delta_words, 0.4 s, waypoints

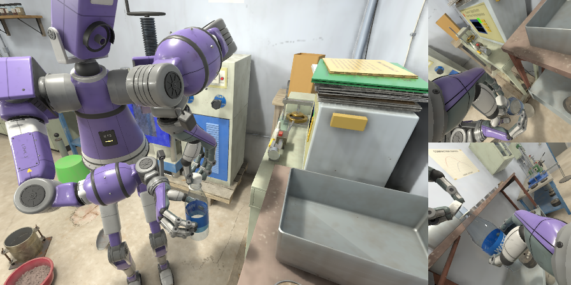R -50 428 374, 94 22 -27, -28 0 -96, 48, tips 15 11 125, 21 74 126, 4 75 125, -13 75 121. L -42 300 376, -15 98 -15, -67 -21 -71, 22, tips 16 -28 124, 21 -64 125, 4 -66 125, -13 -60 121. Camera 442, 0 49 87, 100 1 0

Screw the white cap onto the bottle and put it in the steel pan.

R left 1 close 14t500530494i499481496m500492498r501496499 L left 5 down 3 near 6 tipaway 0 close 15t501482495i499510497m501508497
